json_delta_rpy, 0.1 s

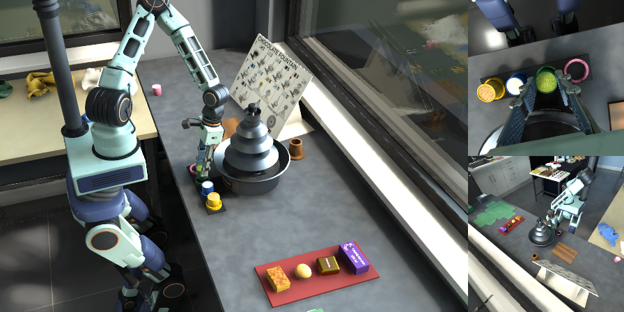R 308 0 836, -21 -1 -98, -2 100 0, 39. Base. Camera -76 -1336 1971, 28 74 -62, 94 -35 0

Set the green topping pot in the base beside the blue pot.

{"arm": {"position": {"x": -0.6, "y": 0.0, "z": -5.5}, "grip": 0.26}}
